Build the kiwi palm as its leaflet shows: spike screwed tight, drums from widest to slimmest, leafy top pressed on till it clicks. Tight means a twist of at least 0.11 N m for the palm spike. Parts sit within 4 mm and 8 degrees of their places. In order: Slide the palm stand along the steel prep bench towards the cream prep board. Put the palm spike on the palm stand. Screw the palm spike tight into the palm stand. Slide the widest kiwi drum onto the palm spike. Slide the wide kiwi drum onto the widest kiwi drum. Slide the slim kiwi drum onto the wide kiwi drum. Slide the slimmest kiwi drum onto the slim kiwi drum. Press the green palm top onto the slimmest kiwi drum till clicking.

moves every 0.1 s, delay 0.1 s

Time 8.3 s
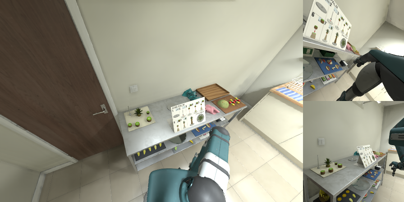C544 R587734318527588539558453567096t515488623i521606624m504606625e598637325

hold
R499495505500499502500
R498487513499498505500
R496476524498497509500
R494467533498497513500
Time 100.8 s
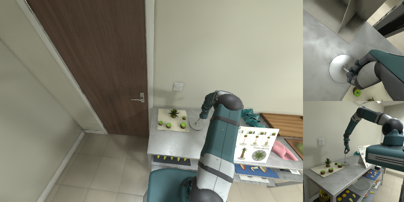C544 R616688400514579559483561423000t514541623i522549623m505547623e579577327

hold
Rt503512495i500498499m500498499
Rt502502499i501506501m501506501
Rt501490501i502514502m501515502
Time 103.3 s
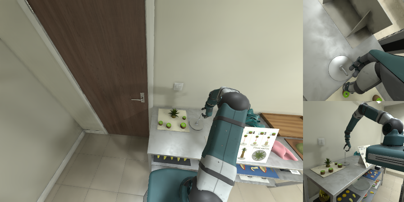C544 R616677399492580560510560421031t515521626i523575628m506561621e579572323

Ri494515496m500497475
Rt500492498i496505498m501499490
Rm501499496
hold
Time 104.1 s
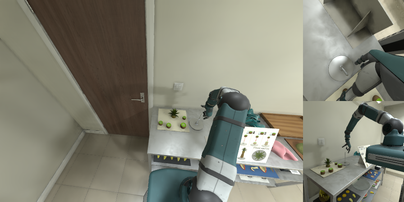C544 R616677399492580560511560421071t515488623i516605624m506543575e579571323

R508502494509469492500t500512500i500489500
R509502494508465490500t500511500i501490500
R508502494507464488500t500512500i501489500
R508502494506465486500t500513500i500489500
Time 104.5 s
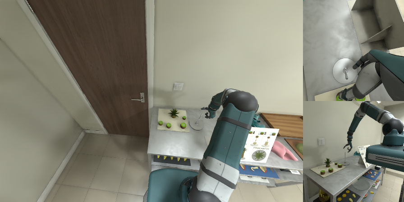C544 R618678397473575561549565442044t515505624i515585626m506543575e580567319

R507502494506465485500t500511500i500495500
R505506496505465483500t500499500
R504510499504466482500t500503500i500493499m500500499
R502515500504467480500i500498500m500501500
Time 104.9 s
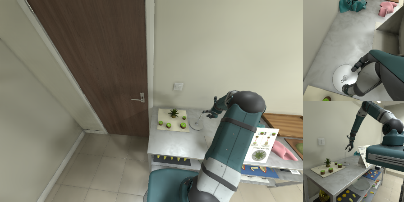C544 R620680395460577550582554482027t515517625i515575626m506543574e582565316

R500517501504468479500t500505500
R499517502503469478500t500506499i500495499m500500499
R498518502502470477500t500501500i500501500m500500501
R497522503501473478500m500500501
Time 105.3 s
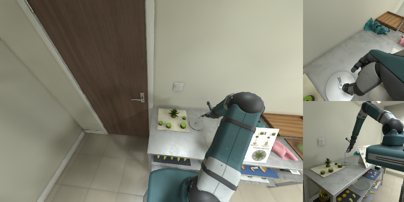C544 R621686395465587536593527526022t515521624i515572625m506544574e583567317

R496526504501477481500m500500501
R495528504500485487500
R495527505500491493500
R496526505500496497500
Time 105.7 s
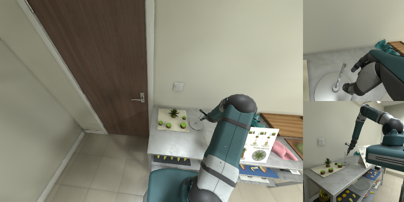C544 R620697395479594527583503555023t515520625i516573625m506544575e584574322

R496526505501497498500
R496526505
R496526505500499500500
R496526505500499500500
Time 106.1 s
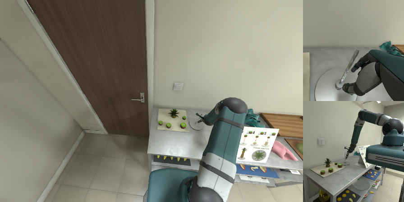C544 R619706397481595526580500559023t515520625i515574625m506544575e586583326

R496526505
R496524504500499500500
R497521504
R498513503
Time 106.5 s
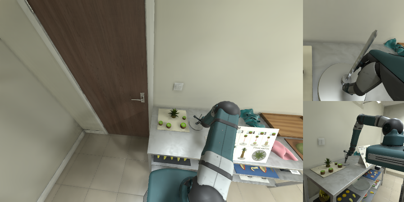C544 R617718400480595526579500561023t515520625i515574625m506544575e586592330

hold
hold
hold
R501500500
Rt500506500i500495500
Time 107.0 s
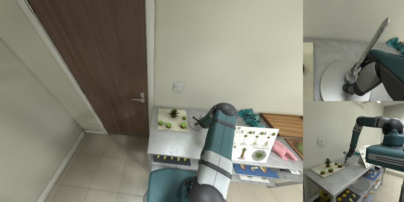C544 R616722400480595526579500561023t515520625i515574625m506544575e586595331

hold
R500500500t500506500i500495500
Rt500502500i500495500
Rt500499500i500495500
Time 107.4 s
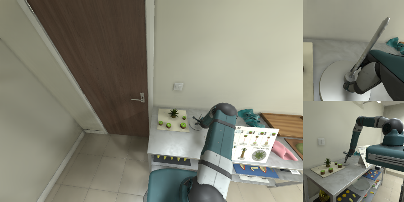C544 R617722400480595526579500561017t515525625i516569626m506543575e587595331

Ri500495500
Rt500502499i500499499
Rt501514497i501489497m500500498
Rt502523494i503481494m500500497
Rt501518495i502485495m500500497
R500500500501500500500t502518495i502484495m500500497
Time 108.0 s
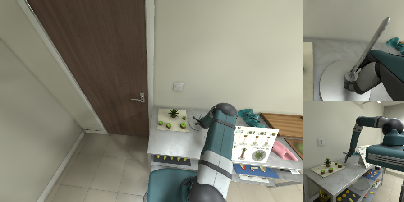C544 R617722400480595526579500561012t515527624i516564625m506544573e587595331

R500500500504503501500t502519495i502482494m500500497
R500500499507506502500m500500497
R500501498510509504500i503483494m500500497
R500501497513511505500t504519494m500500497
